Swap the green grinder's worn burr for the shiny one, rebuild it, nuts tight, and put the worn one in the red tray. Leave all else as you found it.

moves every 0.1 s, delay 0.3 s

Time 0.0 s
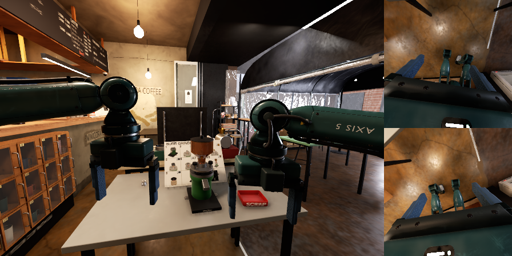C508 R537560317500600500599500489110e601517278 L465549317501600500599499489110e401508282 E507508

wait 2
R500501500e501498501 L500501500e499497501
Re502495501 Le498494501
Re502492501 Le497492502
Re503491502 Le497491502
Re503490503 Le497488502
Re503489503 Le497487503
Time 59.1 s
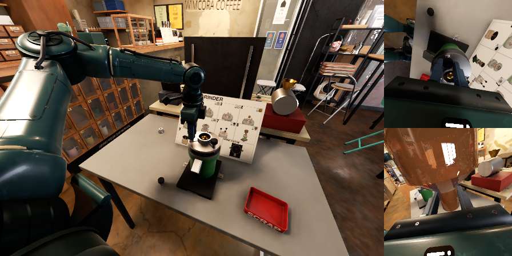C535 R627566310439500579579500561042e631546199 L500580351501600500533500594030e430513326 E529535

L500500500499554500500e498507502
L499500500499553500500
L500500500500553500500
L500500500500554500500e499503501
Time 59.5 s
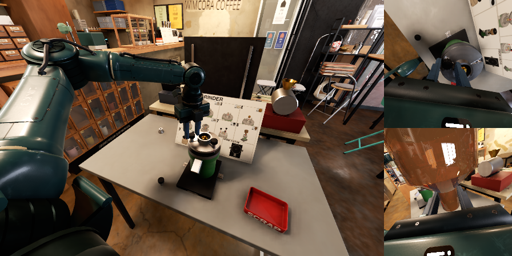C535 R627566310439500579579500561042e631546199 L500580352500600500592500540033e430516327 E529535

L500500500500554500500
L500500500500554500500
L500500500500554501500
L500500500500554500500e500504501
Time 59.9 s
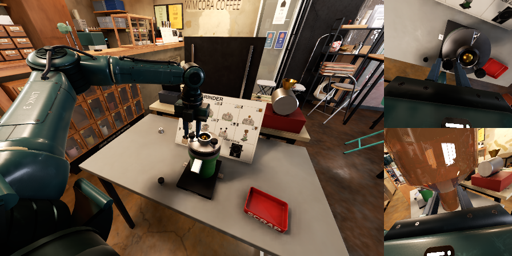C535 R627566310439500579579500561042e632546199 L500580352500600500592500460033e429519328 E529535

L500500500500554500500
L499500500500553500500
L500500500500553500500e499504501
L500500500500554500500
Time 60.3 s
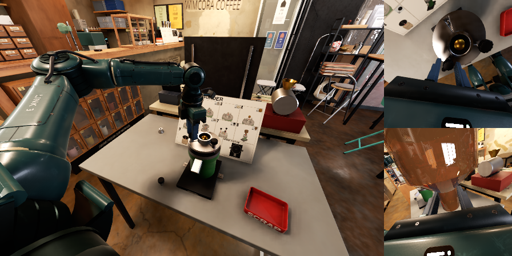C535 R627566310439500579579500561042e631546199 L500580352500600500533500406033e429521329 E529535

L500500500500554501500
L500500500500554501500e500503501
L500500500500554500500
L500500500500554500500
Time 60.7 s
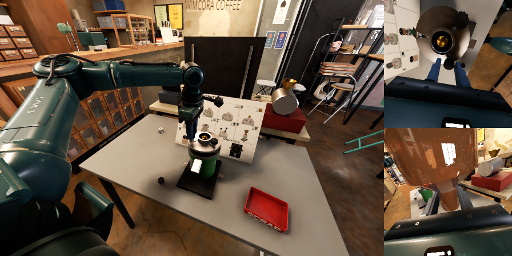C535 R627566310439500579579500561042e632546199 L500580352500600500463500407033e428524329 E529535

L500500500500554500500e500504501
L500500500500553500500
L500500500500553500500e499502500
L500500500500554500500
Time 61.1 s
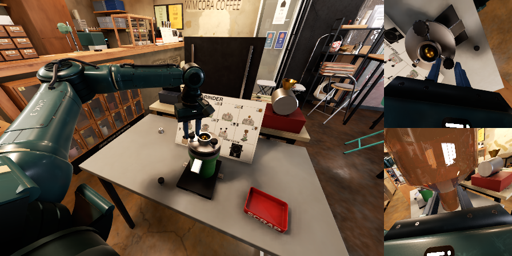C535 R627566310439500579579500561042e632546199 L500580352500600500403500474033e428526330 E529535

L500499500500550500482
L499500500500525500500
L499500500500497500500
L500500500500472500500e500495499
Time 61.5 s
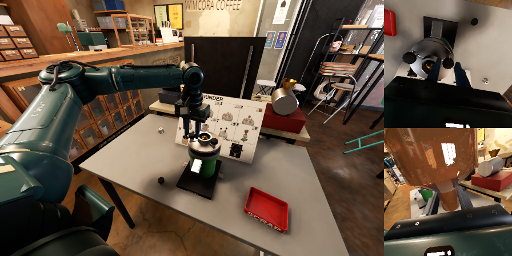C535 R627566310439500579579500561042e632546199 L500580352500600500415500553033e428527330 E529535

L500500500500454500500
L500500500500447500500
L500500500500447500500e501495499
L500500500500447500500
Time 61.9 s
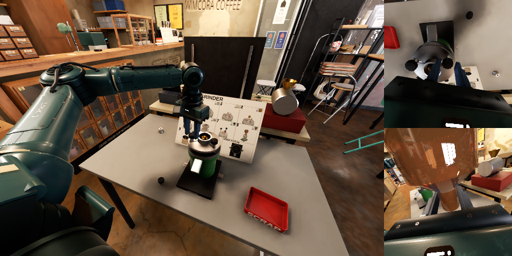C535 R627566310439500579579500561042e632546199 L500580352500600500417500556033e428527330 E529535

L501500500500447500500
L501500500500446500500e501494499
L501500500500446500500
L501500500500447500500
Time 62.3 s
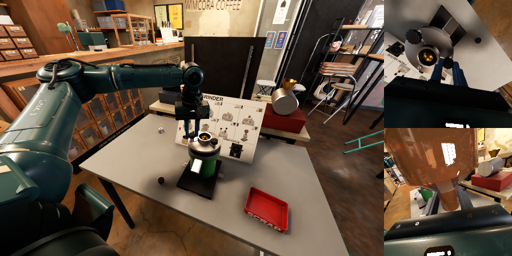C535 R627566310439500579579500561042e632546199 L500580352500600500402500479024e428526330 E529535

L502500500501447500500e501495499
L502500501501446500500
L502500501501446499500e501493498
L502500501501447499500
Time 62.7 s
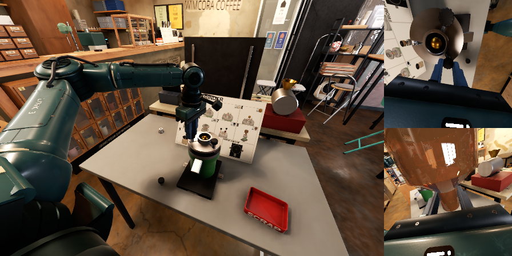C535 R627566310439500579579500561042e632546199 L499580352500600500449500414023e428524330 E529535

L503500502501447499500
L502500502501446499500e501495499
L502500503502446499500
L502500503502447500500e502493498
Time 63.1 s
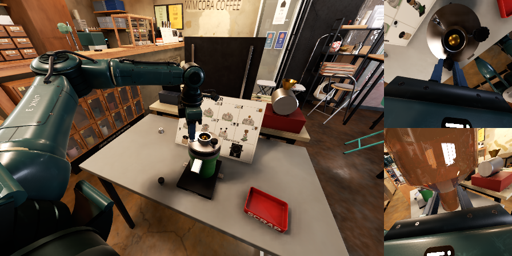C535 R627566310439500579579500561042e632546199 L499580351499600499527499404023e429521329 E529535

L502500503502447500500
L502500503502446500500e502493498
L501501504502446500500
L501501504501447500500e502492498
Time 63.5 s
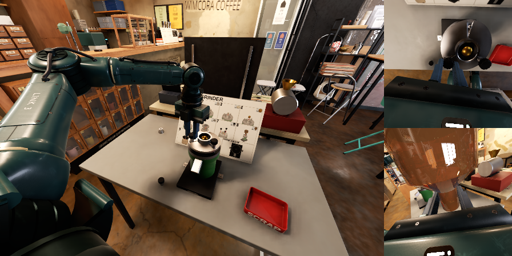C535 R627566310439500579579500561042e632546199 L500580351500600499589500454023e429519328 E529535

L500501504501447500500e503492498
L500501503501446501500e503492498
L500501503501446501500
L499501503501446501500
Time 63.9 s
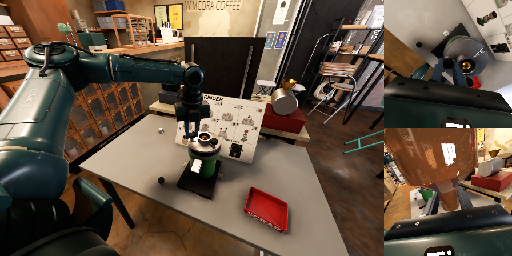C535 R627566310439500579579500561042e632546199 L500580351500600499594500533023e430517328 E529535

L499501503501450501500e503491497
L499501502501469501500
hold
L498501502501498500500
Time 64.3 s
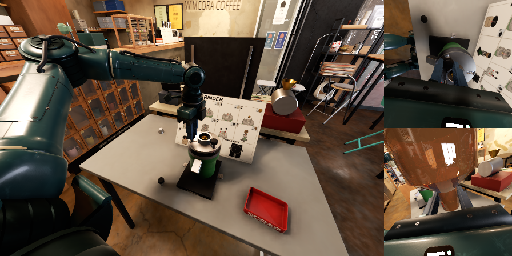C535 R627566310439500579579500561042e631546199 L500580351500600499540501592023e430514327 E529535

hold
hold
L500500500500500500500
hold
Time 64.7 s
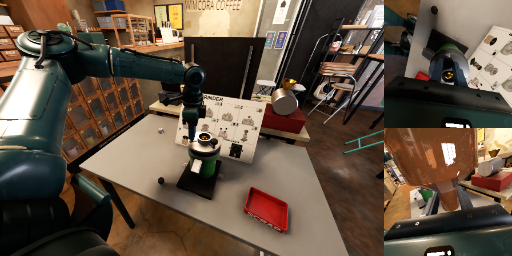C535 R627566310439500579579500561042e631546199 L500580351500600499513501599023e431512326 E529535

hold
hold
L499500501501524500510
L498501502501547500500
L499501502500555500500e498506502
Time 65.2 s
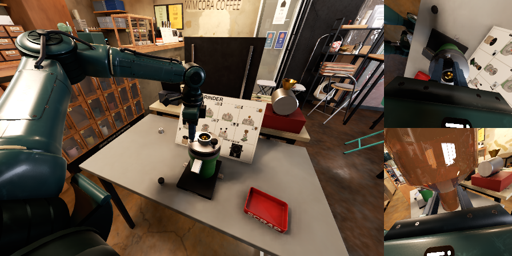C535 R627566310439500579579500561042e632546199 L500580351501600499513501599023e431512326 E529535

L500500500500555500500
L500499500500554500500
L499500500500554501500
L500500500500555500500e500505502
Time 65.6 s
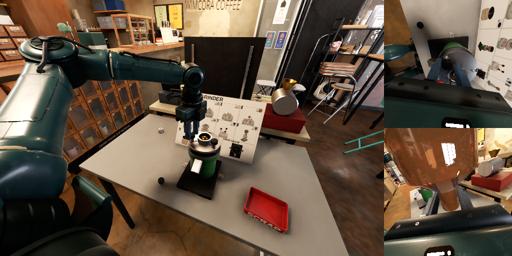C535 R627566310439500579579500561042e632546199 L500580352500600500571500570033e430515327 E529535

L501500500500555500500
L500500500500555500500
L500501500500554500500e498505501
L500500500500554501500
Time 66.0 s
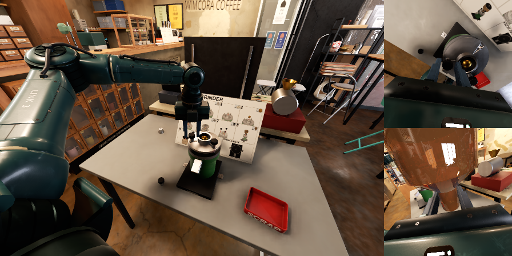C535 R627566310439500579579500561042e632546199 L500580352500600500600500494033e429518328 E529535

L500499500500555501500
L500500500499555500500e499504501
L499500500499554500500
L500500500500554500500
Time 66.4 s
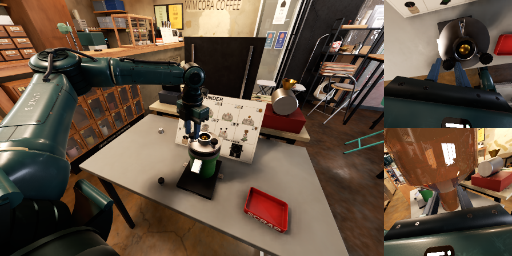C535 R627566310439500579579500561042e632546199 L500580352500600500563500422033e429520329 E529535

L500500500500555500500
L500500500500555500500e500503501
L500500500500554500500
L500500499500554500500
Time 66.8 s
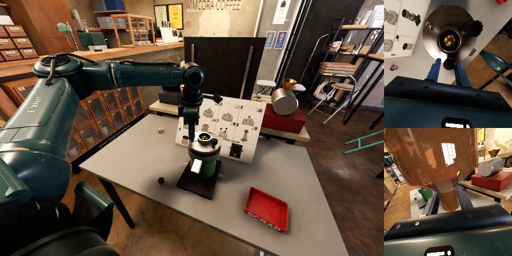C535 R627566310439500579579500561042e632546199 L500580352500600500485500401033e429523329 E529535

L500500500500555500500e498503500
L500500500500555500500
L500500500500554500500
L500500500500554500500e500504501
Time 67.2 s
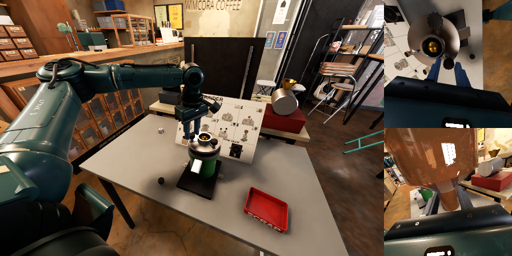C535 R627566310439500579579500561042e632546199 L500580352500600500417500445033e428525330 E529535

L500500500500555500500
L500500500500555500500e499502500
L499500500500550500481
hold
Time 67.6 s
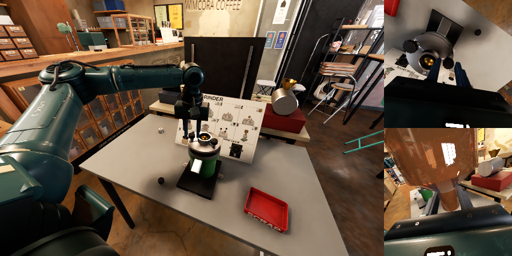C535 R627566310439500579579500561042e632546199 L500580352500600500403500524033e428527330 E529535

L500500500500497500500
L499500501500471500500
L499500501500454500500e500495499
L500500500500447500500
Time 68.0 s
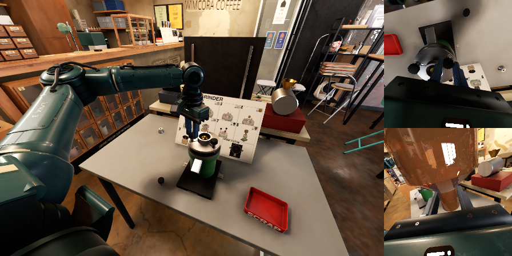C535 R627566310439500579579500561042e631546199 L500580352500600500429500570024e428528330 E529535

L500500500500446500500
L500500500500446500500e501495499
L500500500500446500500
L501500500500447500500
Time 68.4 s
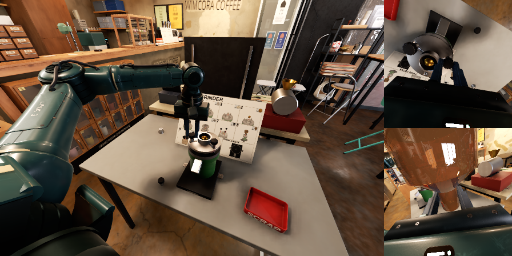C535 R627566310439500579579500561042e632546199 L500580352500600500400500509024e428527330 E529535

L501500500501447500500e502494499
L502500500501447500500
L502501501500446500500
L502501501500446499500e501494499
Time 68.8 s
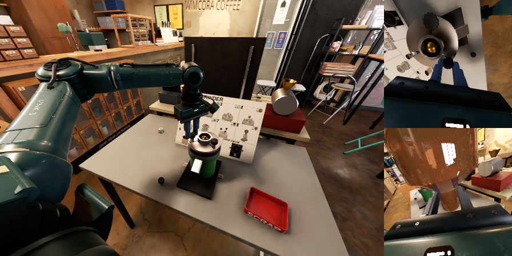C535 R627566310439500579579500561042e632546199 L500580352500600500425500434024e428525330 E529535

L502501501501447499500
L502501501501447499500
L502501502501446499500e502495499
L502501502501446500500
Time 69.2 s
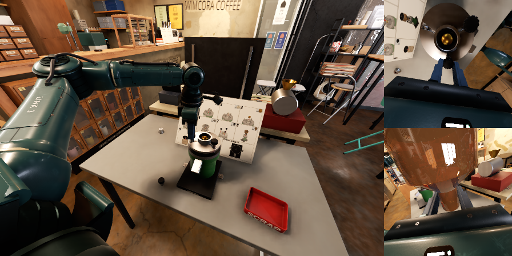C535 R627566310439500579579500561042e632546199 L499580351499600500497500400024e429523329 E529535

L502501503501447500500
L502501503501447500500e502493498
L502501503502446500500
L501501503502446500500
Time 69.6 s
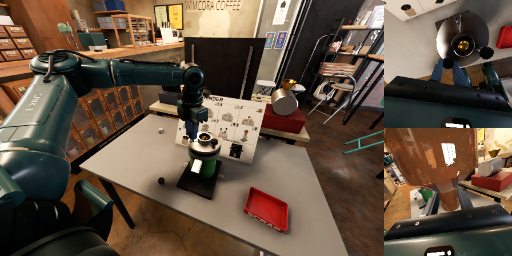C535 R627566310439500579579500561042e632546200 L499580351499600499571500429024e429521329 E529535

L501501504502447500500e502492498
L501501504502446500500e502490497
L500501504502446501500e503492498
L500501503501447501500e503493498
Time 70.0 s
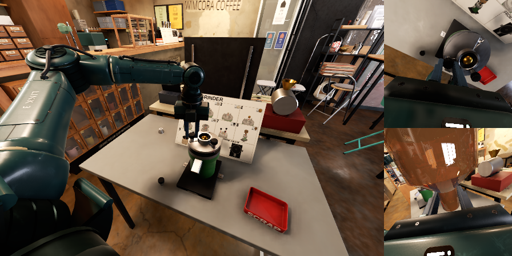C535 R627566310439500579579500561042e632546199 L500580351500600499600500503024e429519328 E529535

L500501503501446500500
L499501503501446501500
L499501503501450501500e503491497
L499501502501469500500
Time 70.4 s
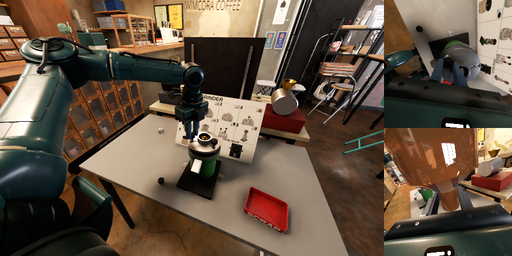C535 R627566310439500579579500561042e632546199 L500580351500600499567500575024e430515327 E529535

hold
hold
hold
L500500500500500500500
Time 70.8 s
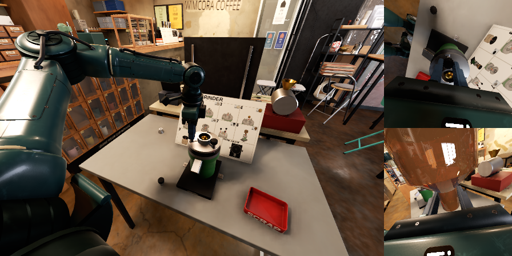C535 R627566310439500579579500561042e631546199 L500580351501600500514500599024e431512326 E529535

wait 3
L499501501500523501510
L499501502500546501500
L499501502500554500500e497507502
L499500500500555500500
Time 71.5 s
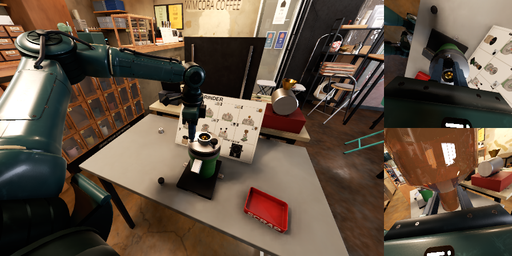C535 R627566310439500579579500561042e632546199 L500580351500600500519500598024e431512326 E529535

L500500499500555500500
L500500500499554500500e498506502
L500500500499554500500
L500500500500555500500
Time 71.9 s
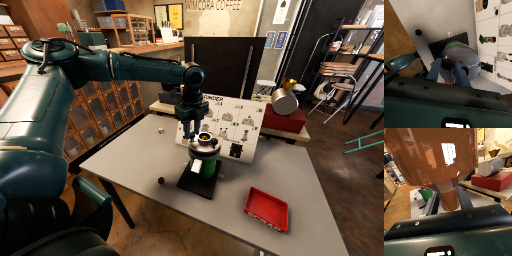C535 R627566310439500579579500561042e632546199 L500580352500600500585500553034e430515327 E529535

L500500500500555500500e499504501
L500500500500554500500
L500499500500554500500
L500500500500554500500e499504501
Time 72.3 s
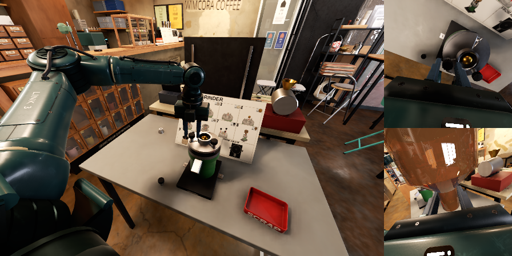C535 R627566310439500579579500561042e632546199 L500580352500600500596500473034e429519328 E529535

L500500500500554500500
L500500500500555500500
L499501500500555501500
L500500500500554501500e500503501
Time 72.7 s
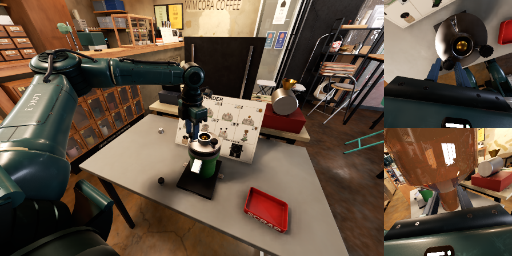C535 R627566310439500579579500561042e632546199 L500580352500600500546500411034e429521329 E529535

L500500500500554500500
L500500500500555500500
L500500500500555500500e501503501
L500500500500554500500
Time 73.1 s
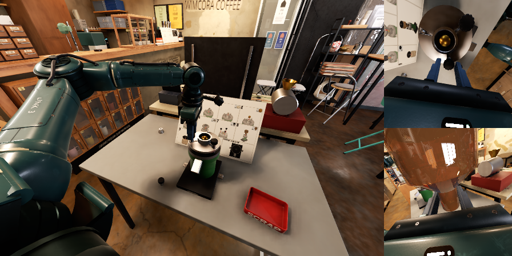C535 R627566310439500579579500561042e632546199 L500580352500600500465500406034e428523329 E529535

L500499500500554500500
L500500500500554501500e500503501
L500500500500554501500
L500500500500555500500
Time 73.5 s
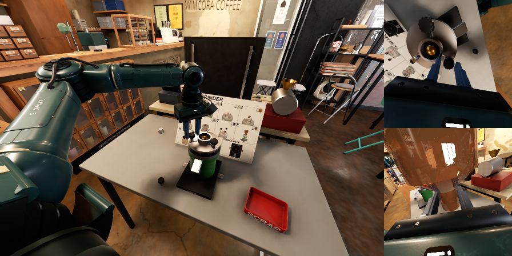C535 R627566310439500579579500561042e631546199 L500580352500600500407500463034e428525330 E529535

L499500500499555500500e499503500
L499500500500550500481
L500500500500525500500
L500500500500497500500
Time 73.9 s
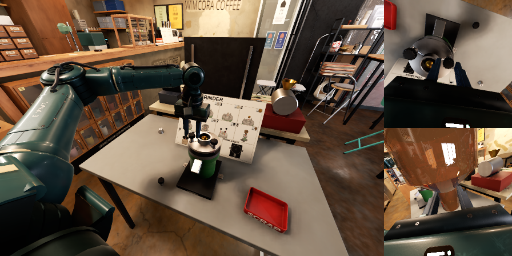C535 R627566310439500579579500561042e632546199 L500580352500600500410500544034e428528330 E529535

L499500501500471500500
L500500501500454500500e500495499
L500500500500448500500
L500500500501446500500
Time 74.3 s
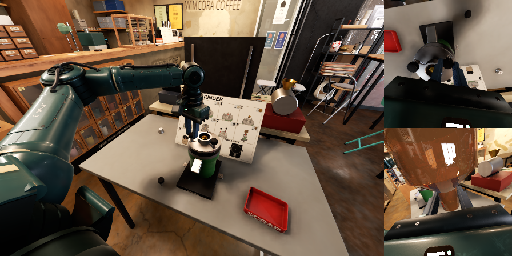C535 R627566310439500579579500561042e631546199 L500580352500600500422500563024e428528330 E529535

L500500500500446500500e500495499
L500500500500447500500
L501500500500447500500
L501500500501446500500e502494499
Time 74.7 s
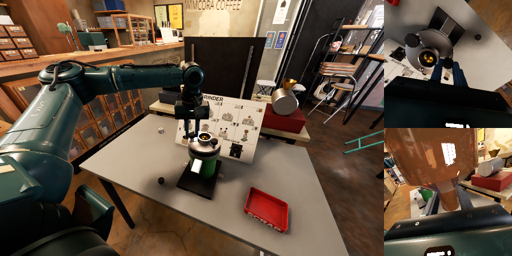C535 R627566310439500579579500561042e632546199 L500580352500600500401500488024e428527330 E529535

L501500500501446500500
L502500501500447499500
L502500501500447499500e502495499
L502500501501446499500
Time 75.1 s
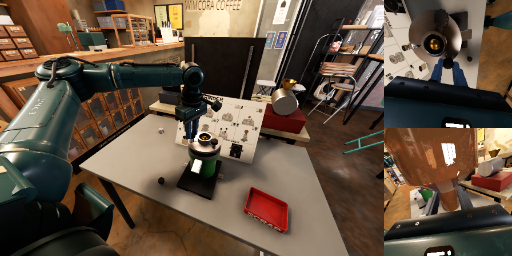C535 R627566310439500579579500561042e632546199 L499580352499600500441500420024e428525330 E529535

L502500501501446499500e501493498
L502500502501447500500
L502500502501447500500
L502500503502446499500e501495499
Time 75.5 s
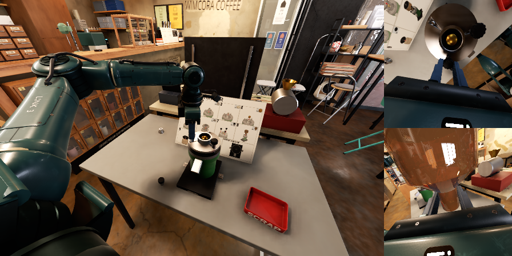C535 R627566310439500579579500561042e632546199 L499580351500600499518499402024e428523329 E529535

L502501503502446499500
L502501503502446500500e502492498
L501501503501446500500
L501501503501447500500
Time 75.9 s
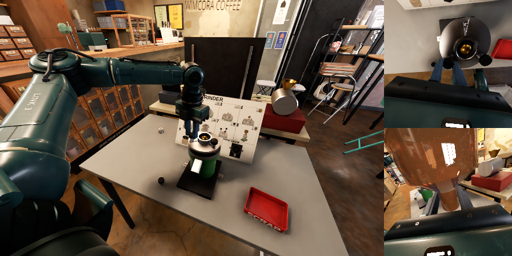C535 R627566310439500579579500561042e632546199 L500580351500600499584499445024e429521329 E529535

L501501503502447501500e503492498
L500501503501446501500
L500501503501446501500e503491497
L500501503501446501500
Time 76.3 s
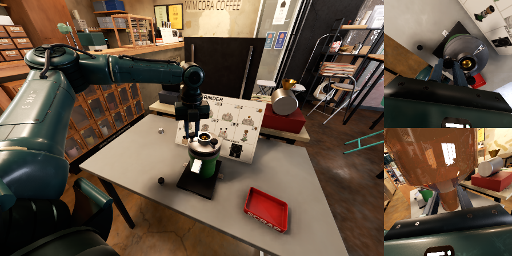C535 R627566310439500579579500561042e632546199 L500580351501600499597500523024e429518328 E529535

L499501503501447501500
L499501503501450500500e503492498
L499501502501469500500
L499501502500489501500
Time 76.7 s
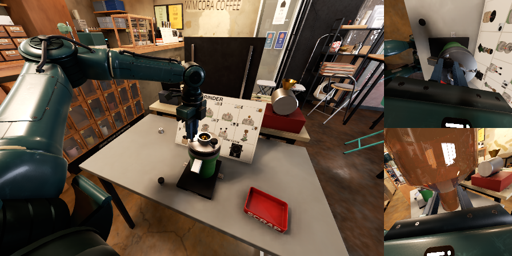C535 R627566310439500579579500561042e632546199 L500579351500600500549500587024e430514327 E529535

hold
hold
L500500500500500500500
hold
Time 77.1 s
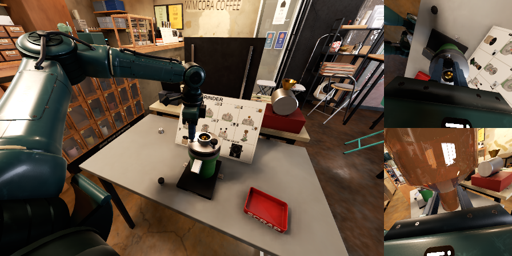C535 R627566310439500579579500561042e632546199 L500580351500600499513501599024e431513326 E529535

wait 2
L499501501500524500510
L499501502500547500500
L499501501500554500500e498507502
L500500500500555500500
L500499500500555500500
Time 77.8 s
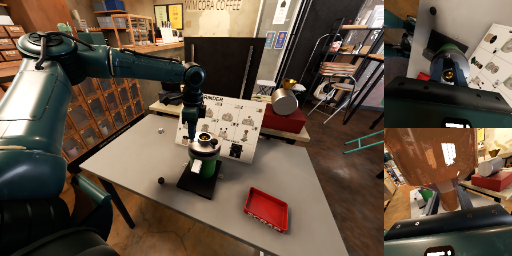C535 R627566310439500579579500561042e631546199 L500580351500600500527500596027e431513326 E529535

L500500500500554500500e499505502
L499500500500555500500
L500500500500555500500
L500500500500554500500e500505502
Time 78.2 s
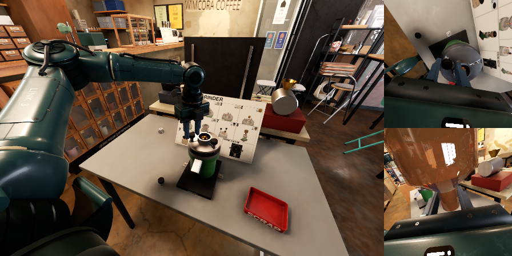C535 R627566310439500579579500561042e631546199 L500580352500600500589500545034e430517328 E529535

L500500500500554501500
L500500500500555501500
L500501500499555500500e499505501
L500500500499554500500
